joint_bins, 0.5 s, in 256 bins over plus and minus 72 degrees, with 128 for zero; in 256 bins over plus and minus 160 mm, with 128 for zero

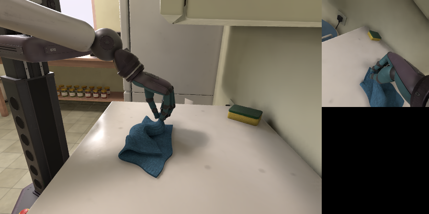R joints 64 88 71 104 72 -28 -160, 580 -15 896, 11 7 -99, 85 50 13, 3, tips 16 34 126, 23 50 126, 4 53 127, -12 47 122, -28 49 109. Torso joints 774. Camera 814 -469 1135, -42 82 -39, 88 47 3

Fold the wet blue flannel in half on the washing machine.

128 125 119 131 132 151 123 0 128 128 128 128 128 128 128 128 128 128 128 128 128 128 128 127
